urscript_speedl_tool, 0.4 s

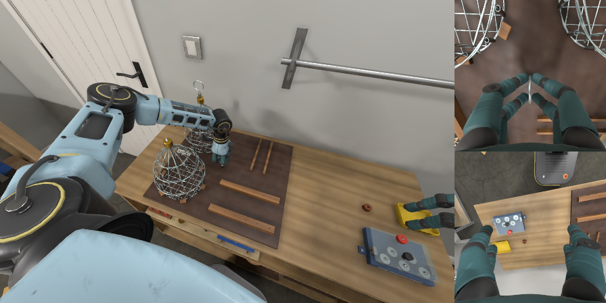R 403 314 75, 0 100 0, -87 0 50, 112, tips 19 -66 131, 19 66 131, -19 66 131, -19 -66 131. L -23 595 448, 0 100 0, 35 0 94, 3, tips 19 10 131, 19 -10 131, -19 -10 131, -19 10 131. Base. Head 30 50. Camera 663, 0 77 64, 100 0 0

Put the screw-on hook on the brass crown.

speedl(in_tool([0.000, 0.000, 0.000, 0.00, 0.00, 0.00]), a=5) # right
rq_move(0) # right
set_thumb([0.000, 0.000, 0.000]) # right
set_index([0.000, 0.000, 0.000]) # right
set_middle([0.000, 0.000, 0.000]) # right
set_ring([0.000, 0.000, 0.000]) # right
speedl(in_tool([-0.002, 0.000, -0.010, 0.00, 0.00, 0.00]), a=5) # left
rq_move(255) # left
set_thumb([0.000, -0.009, -0.006]) # left
set_index([0.000, 0.016, -0.008]) # left
set_middle([0.000, 0.014, -0.008]) # left
set_ring([0.000, -0.015, -0.008]) # left
set_base([0.000, 0.000, 0.000])
set_head([0.00, 0.00])
